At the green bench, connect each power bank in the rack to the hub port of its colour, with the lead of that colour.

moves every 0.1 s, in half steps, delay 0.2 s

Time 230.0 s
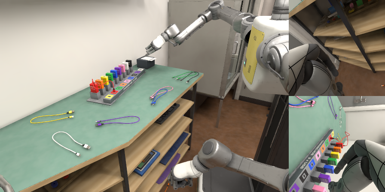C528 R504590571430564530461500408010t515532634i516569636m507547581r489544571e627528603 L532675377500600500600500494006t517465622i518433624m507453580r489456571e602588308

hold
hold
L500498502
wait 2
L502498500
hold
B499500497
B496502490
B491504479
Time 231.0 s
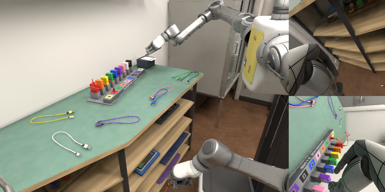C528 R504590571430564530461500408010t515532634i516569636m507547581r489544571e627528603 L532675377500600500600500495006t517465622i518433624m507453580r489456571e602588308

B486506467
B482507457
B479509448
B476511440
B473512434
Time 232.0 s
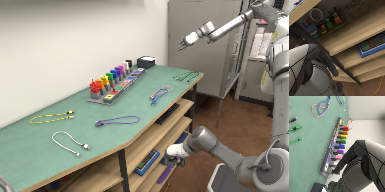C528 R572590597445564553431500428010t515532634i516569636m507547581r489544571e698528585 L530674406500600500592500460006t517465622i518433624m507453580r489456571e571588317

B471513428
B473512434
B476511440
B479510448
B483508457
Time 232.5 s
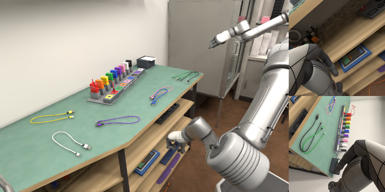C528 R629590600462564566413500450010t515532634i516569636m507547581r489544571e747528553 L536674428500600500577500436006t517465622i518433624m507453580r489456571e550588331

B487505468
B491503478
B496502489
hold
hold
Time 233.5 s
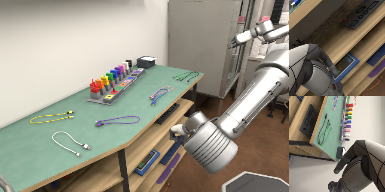C528 R659590594472564571407500464010t515532634i516569636m507547581r489544571e769528530 L541675439500600500566500425006t517465622i518433624m507453580r489456571e541588341

R500514500e496514503 L500514500e498516502
R502518498e498520500 L500520500e498522502
R502524498e498526500 L502524498e498528502
R502530498e498534502 L502530498e500534500
R500536498e498540502 L500536498e500538502
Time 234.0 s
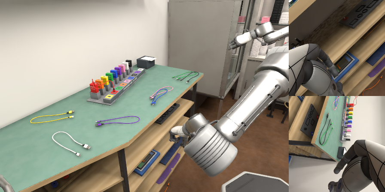C528 R659593595472564571407500464010t515532634i516569636m507547581r489544571e769531530 L541678439500600500566500425006t517465622i518433624m507453580r489456571e541591341

R500542498e498544502 L500542500e500542502
R502548498e498550502 L502548500e502548502
R502546498e498548502 L502546500e502548502
R502542498e498546502 L500542498e500544502
R500538498e498542502 L500538498e498542502
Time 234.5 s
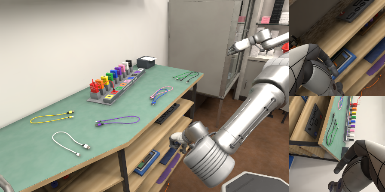C528 R659605594472564572407500464010t515532634i516569636m507547581r489544571e769542530 L541689439500600500566500425006t517465622i518433624m507453580r489456571e541602341

R500538498e498542502 L502540498e500542502
R502536498e498538502 L502538500e500540502
R502534498e498536500 L500534500e498538502
R502540500e498542502 L500538500e498542502
R500540498e496542503 L500540498e498542502
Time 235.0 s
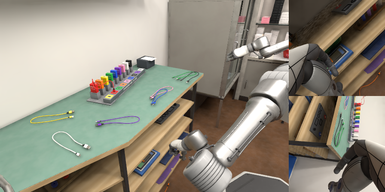C528 R659617594472564571407500464010t515532634i516569636m507547581r489544571e769554530 L541701439500600500566500425006t517465622i518433624m507453580r489456571e541613341

R500538498e498540502 L500540498e500542502
R502538498e498540502 L502538498e500540502
R502536498e498538502 L502536500e500540502
R502536500e498538502 L500536500e498540502
R500536500e498540500 L500538500e498540502
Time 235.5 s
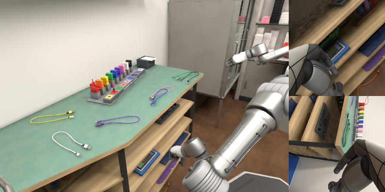C528 R659627594472564572407500464010t515532634i516569636m507547581r489544571e769565530 L541711439500600500566500425006t517465622i518433624m507453580r489456571e541624341

R500536498e498540500 L502536500e498540500
R502540498e498542502 L502540498e500542500
R502540498e498542502 L500540498e500542502
R500538498e498540502 L500538500e500540502
R500534498e498536500 L500534500e498538502
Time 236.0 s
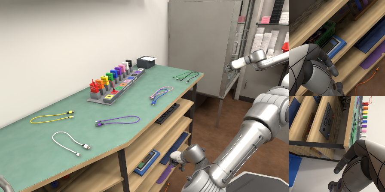C528 R659639594472564571407500464010t515532634i516569636m507547581r489544571e769576530 L541723439500600500566500425006t517465622i518433624m507453580r489456571e541636341

R502536500e498538500 L500536498e498540500
R502542498e498544500 L502542498e500544502
R502542498e498544502 L502542500e500544502
R500538500e498540502 L500538500e498540502
R500538500e498540502 L500538500e498540502
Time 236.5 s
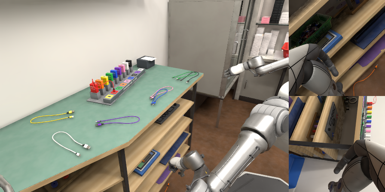C528 R659649594472564571407500464010t515532634i516569636m507547581r489544571e769587530 L541733439500600500566500425006t517465622i518433624m507453580r489456571e541647341

R502538498e498540500 L500538500e500540502
R502534498e498536500 L500536500e500538500
R502532498e498536500 L502534498e498536500
R500538498e498542502 L502538498e500540500
R500538500e498540502 L500538500e500540502
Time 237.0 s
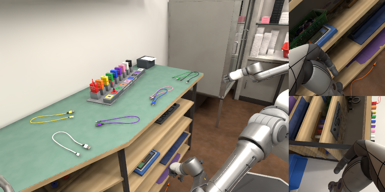C528 R659660594472564572407500464010t515532634i516569636m507547581r489544571e769598530 L541744439500600500566500425006t517465622i518433624m507453580r489456571e541658341

R502538500e498538502 L500536500e500538502
R502532498e498534500 L500534500e498536500
R500534498e498538500 L500536498e498538500
R500540498e498542502 L500540498e500542500
R500540498e498542502 L502538500e500542502
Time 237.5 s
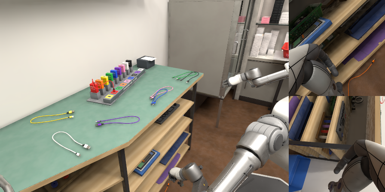C528 R659671594472564572407500464010t515532634i516569636m507547581r489544571e769608530 L541755439500600500566500425006t517465622i518433624m507453580r489456571e541668341

R502538500e498540500 L502538500e498540502
R502538500e498540500 L500538500e498540502
R502538500e498540500 L500538500e500542500
R500534498e498536500 L500534500e498538500
R500528498e498530500 L500528500e496532501
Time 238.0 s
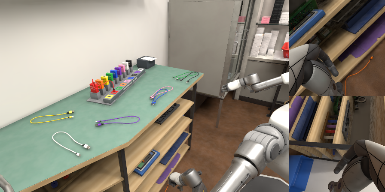C528 R659682594472564572407500464010t515532634i516569636m507547581r489544571e769620530 L541766439500600500566500425006t517465622i518433624m507453580r489456571e541679341

R500522498e498524500 L500522500e496526501
R502514500e498518500 L500516498e498518500
R502508500 L500510498e498510500
hold
hold
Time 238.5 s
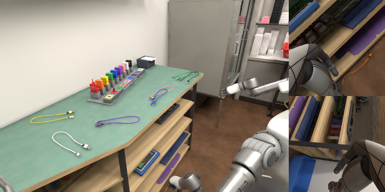C528 R659690594472564571407500464010t515532634i516569636m507547581r489544571e768627530 L541774439500600500566500425006t517465622i518433624m507453580r489456571e541687341

L500500500
L496506499500496500500
L489512496500490500500
L482522491500484500500
L474534488500478500500
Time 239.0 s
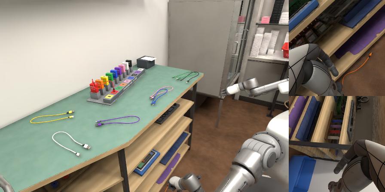C528 R659690594472564572407500464010t515532634i516569636m507547581r489544571e768628530 L540775439500600500567500426006t517465622i518433624m507453580r489456571e541688341

L465542485500470500500
L461546484500466502500
L461548484500464502500
L461550484500464502500e525546516
L459550482498464502500
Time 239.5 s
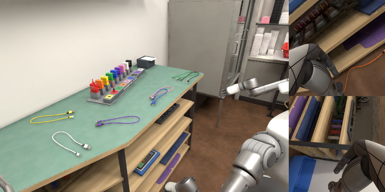C528 R659690594472564571407500464010t515532634i516569636m507547581r489544571e768628530 L532785436501600500582500443006t517465622i518433624m507453580r489456571e546697341

L459548484498464500500
L459548484500464500500
L459548484500464502500
L461548484500466502500
L461548486500466502500e516538536
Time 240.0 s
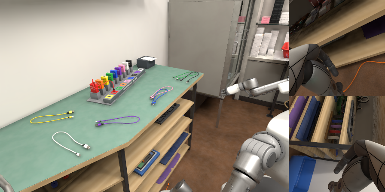C528 R659690594472564571407500464010t515532634i516569636m507547581r489544571e768628530 L521799431501600500597499475006t517465622i518433624m507453580r489456571e553709346

L464552488498470502500
L466556493498476500500
L471562499500484500500
L477562506500490502500
L483558507
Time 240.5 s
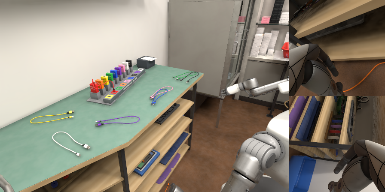C528 R659690594472564571407500464010t515532634i516569636m507547581r489544571e769628530 L511812428500600500600500502006t517465622i518433624m507453580r489456571e558720355

L487550508e505520542
L493538507
L495522505
L498510500
hold
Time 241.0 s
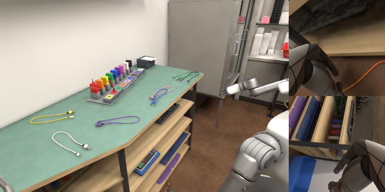C528 R659690594472564571407500464010t515532634i516569636m507547581r489544571e769628530 L505828430500600500600500508006t517465622i518433624m507453580r489456571e561727367

hold
L498510500
L498524500500498500500
L498536500
L496546499500498500500
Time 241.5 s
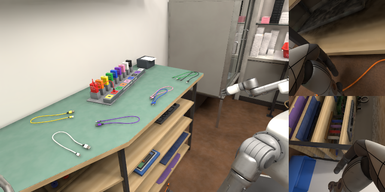C528 R659690594472564572407500464010t515532634i516569636m507547581r489544571e769628530 L505831430500600500600500508006t517465622i518433624m507453580r489456571e562728369

L496546499
L498540500500498500500
L498532500
L500526500
L502530500t500497500i500500501
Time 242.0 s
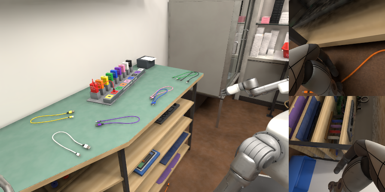C528 R659690594472564571407500464010t515532634i516569636m507547581r489544571e769628530 L504842430500600499599500510006t517466622i519435622m507453580r489456571e565732379

L504532499t501490499i501506499m500500497r500500497
L506532499500500500500t501481497i502513496
Lt503471492i504521490m500500496r500500497
L502530500t503472492i504517490m500500497r500500497
R496498499 L500504500500500500500t502474493i502509495m500500497r500500497
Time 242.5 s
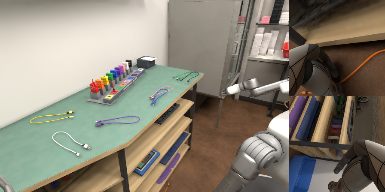C528 R660691594472564571407500464010t515532634i516569636m507547581r489544571e768628530 L504843430500600500599500510004t517467619i520441619m507453578r489456569e566733381

Lt502474492m500500497r500500497
Lt502476492i502512493m500500497r500499497
Lt502476492m500500497r500499497
Lt502476491i503513492m500500497r500499497
R500498498 L498504500t503475490i503514491m500500497
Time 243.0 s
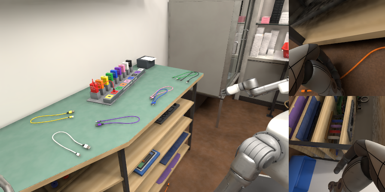C528 R659691595472564572407500464010t515532634i516569636m507547581r489544571e768628530 L505843430502600501600498509000t518459618i521448617m507453573r489456565e566733379

Lt502475490i503515491m500499497r500499498
L500502498t502475489
Lt503475489m500499499r500498499
L500500498t503475488i504517489
L502500498t503475488
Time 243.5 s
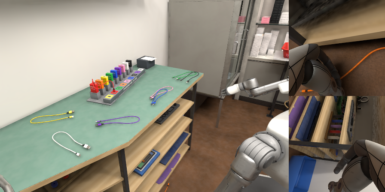C528 R660691594472564571407500464010t515532634i516569636m507547581r489544571e769628530 L505843430501600501600499510000t518458620i521448618m507452568r489455561e566733378

L502500498t503475488i504518488
L502492498t502479490i503513491m500500501r500501501
L500480498t500493497i500501499m500503504r500502505
L502470500500502500500t498507501i498488503m500503508r500504508
L504468499t498511502i497485504m500501507r500501506
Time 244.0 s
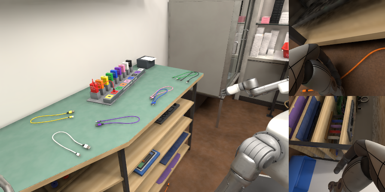C528 R659691594472564571407500464010t515532634i516569636m507547581r489544571e769628530 L505842430501600501600499510000t519457621i521447620m507452568r489453560e566732377

L504476499498502500500m500499505r500501506
L502490500m500500503
Li500498500m499500502
Lm499500502
Lm500499502
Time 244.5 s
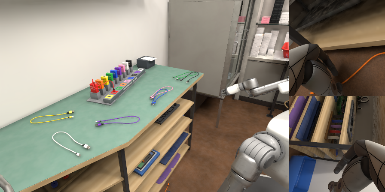C528 R659691594472564572407500464010t515532634i516569636m507547581r489544571e769628530 L506836430500600499600500508008t517467622i518432624m507454578r489457571e565730372

Lm500499502
hold
L500500500
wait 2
L500504500t500499500
L500512500t500498500
L500520502502500502500t500495499i500504499m500500499r500500499
L500522502t500499499i500501500m500500501r500500501
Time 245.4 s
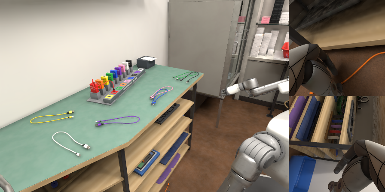C528 R659691594472564571407500464010t515532634i516569636m507547581r489544571e769628530 L506837430501600499600499508009t517467623i518431623m507453580r489457571e565731372

L500518502t500498499i500502499m500500501r500500501
L498512502t500501500i500501500
L500506500500502500500i500501501
hold
hold
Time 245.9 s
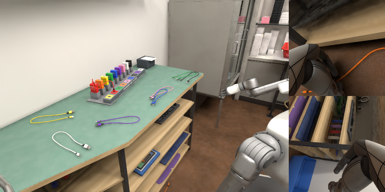C528 R659691594472564571407500464010t515532634i516569636m507547581r489544571e769628530 L506842430500600500600500508005t517464622i518433623m507453580r489457572e567733377

hold
Lt500499501i500502500
Lt501496501i501505500
hold
Lt501494500i500506500
Lt501494500i500505500
Lt501494500i500505500
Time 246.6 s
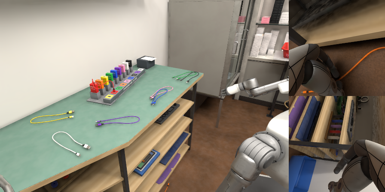C528 R659691594472564571407500464010t515532634i516569636m507547581r489544571e769628530 L506842430500600500600500508001t518462623i519436624m507453580r489457572e567733377

Lt501495500i501506500
L502496500t501495498i501505498m500500499r500500499
L502490500t502486493i503514492m500500497r500500497
L500478500t503475486i505524483m500500496e489490484
L502468500t504468481i507529477r500500497e488486474
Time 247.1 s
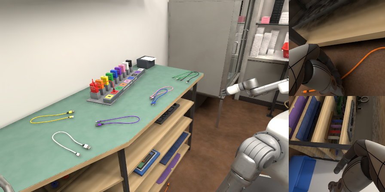C528 R659691594472564571407500464010t515532634i516569636m507547581r489544571e769628530 L506841430500600500600500508000t519455623i519442625m507453580r489457572e567733376

L505458495t504469481m500500497r500500497e490484463
L511454490t504469481m500500497r500500497e491482457
L513452490t504469481m500500497r500500497e493482457
L514456490t504469481m500500497r500499497e494484463
L511464492t504469481m500500497r500499497
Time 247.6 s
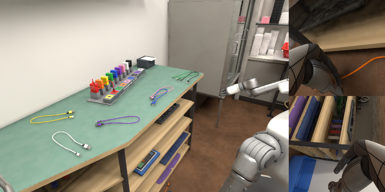C528 R659691594472564571407500464010t515532634i516569636m507547581r489544571e769628530 L507832429500600500600500508000t519454622i520442624m507453575r489457567e564729368

L505478495t504469481m500500497r500499497
L504490497t504469481m500500497r500499497
Lt504470481m500499497
L500498500t504470481r500499499
Lt504469481m500499499r500498499
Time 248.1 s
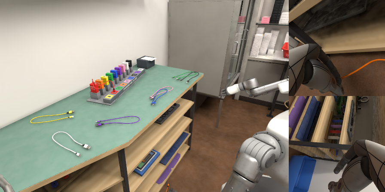C528 R659691594472564571407500464010t515532634i516569636m507547581r489544571e769628530 L510825427500600500600500508000t519454623i520442625m507453570r489455561e563726361

Lt504469481m500499499
Lt504469481
Lt504470481
Lt504469481
Lt504469481
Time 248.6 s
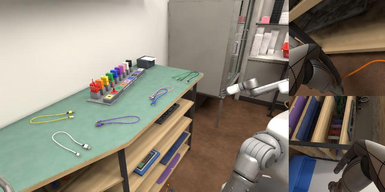C528 R659691594472564571407500464010t515532634i516569636m507547581r489544571e769628530 L510824427500600500600500508000t519454623i520442625m507451568r489453560e563726361

Lt504469481
Lt504469481
Lt504469481
Lt504470481
Lt504470481
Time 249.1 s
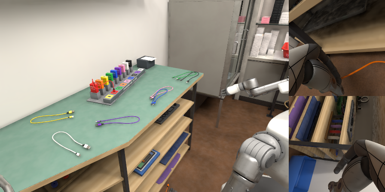C528 R659691594472564571407500464010t515532634i516569636m507547581r489544571e769628530 L510824427500600500600500508000t519454623i520442625m507451567r489453560e563726361

Lt504469481
Lt504469481
Lt504469481
Lt504469481
Lt504469481
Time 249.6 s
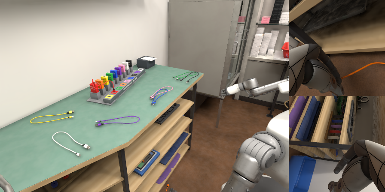C528 R659691594472564571407500464010t515532634i516569636m507547581r489544571e769628530 L510824427500600500600500508000t519454623i520442625m507451567r489453560e563726361

Lt504469481
Lt504469481
Lt504469481
Lt504469481
Lt504469481
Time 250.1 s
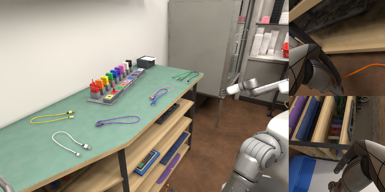C528 R659691594472564571407500464010t515532634i516569636m507547581r489544571e769628530 L510824427500600500600500508000t519454623i520442625m507451567r489453560e563726361

Lt504469481
Lt504469481
Lt504469481
Lt504469481
Lt504469481
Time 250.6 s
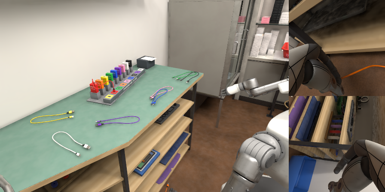C528 R659691594472564571407500464010t515532634i516569636m507547581r489544571e769628530 L510824427500600500600500508000t519454623i520442625m507451567r489453560e563726361

Lt504469481
Lt504469481
Lt504469481
Lt504469481
Lt504469481
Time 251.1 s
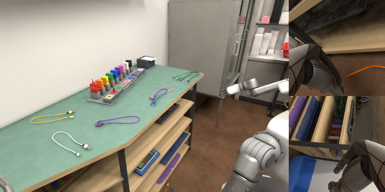C528 R659691594472564571407500464010t515532634i516569636m507547581r489544571e769628530 L510824427500600500600500508000t519454623i520442625m507451567r489453560e563726361

Lt504469481
Lt504469481
Lt504469481
Lt504469481
Lt504469481
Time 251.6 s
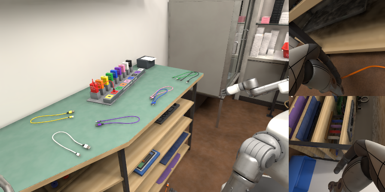C528 R659691594472564571407500464010t515532634i516569636m507547581r489544571e769628530 L510824427500600500600500508000t519454623i520442625m507451567r489453560e563726361

Lt504469481
Lt504469481
Lt504469481
Lt504469481
Lt504469481
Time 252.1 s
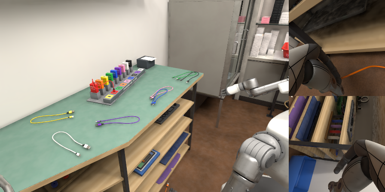C528 R659691594472564571407500464010t515532634i516569636m507547581r489544571e769628530 L510824427500600500600500508000t519454623i520442625m507451567r489453560e563726361

Lt504469481
L504496501t504469481
L509490505502502500500t504469481
L518482509502506500500t504469481
L525474514504508499500t504469481
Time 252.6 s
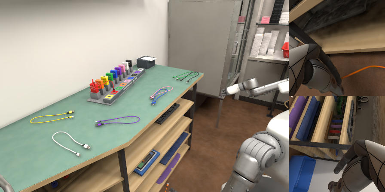C528 R659691594472564571407500464010t515532634i516569636m507547581r489544571e769628530 L511824428500600501600500507000t519454623i520442625m507451567r489453560e563726360

L535466517504510499500t504469481
L544460521506512499500t504470481e498486476
L551452528506514497500t504470481e496484474
L557446529508516497500t504469481e498486474
L560444531508516497500t504469481e498486476
